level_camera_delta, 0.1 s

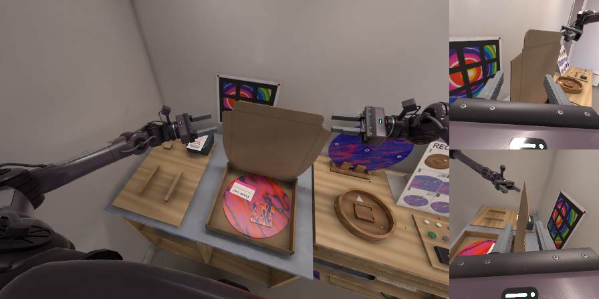R 353 383 444, -93 16 33, 28 -26 92, 38. L -51 446 519, 95 -1 31, 31 1 -95, 70. Base. Head 17 49. Camera 1579, 0 76 66, 100 0 0

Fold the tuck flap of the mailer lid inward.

R477500507500500500500 L500500500 B500500500
